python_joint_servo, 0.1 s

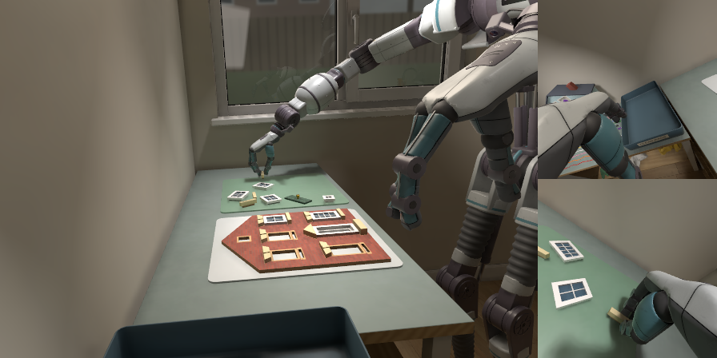R joints 29 79 -53 88 50 -27 45, 564 -670 44, 1 0 -100, 97 -24 1, 5, tips 21 44 153, 30 70 155, 6 70 155. L joints 32 58 -15 102 52 -73 19, 673 483 287, 0 0 -100, -100 0 0, 119, tips 21 13 152, 30 -130 154, 6 -130 154. Torso joints 569. Base. Camera 977 781 418, -28 -92 -26, -95 30 -5
right.servo_j([0.501, 1.379, -0.931, 1.531, 0.867, -0.473, 0.778])
right.gripper.move(0.005)
right.move_thumb(0.021, 0.044, 0.153)
right.move_index(0.030, 0.070, 0.155)
right.move_middle(0.006, 0.070, 0.155)
left.servo_j([0.564, 1.017, -0.259, 1.785, 0.908, -1.282, 0.333])
left.gripper.move(0.119)
left.move_thumb(0.021, 0.013, 0.152)
left.move_index(0.030, -0.130, 0.154)
left.move_middle(0.006, -0.130, 0.154)
torso.move(0.569)
base.move(0.000, 0.000, 0.000)

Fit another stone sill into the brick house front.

right.servo_j([0.506, 1.400, -0.910, 1.609, 0.833, -0.536, 0.834])
right.gripper.move(0.000)
right.move_thumb(0.023, 0.062, 0.147)
right.move_index(0.029, 0.059, 0.151)
right.move_middle(0.007, 0.063, 0.151)
left.servo_j([0.564, 1.017, -0.259, 1.784, 0.908, -1.281, 0.332])
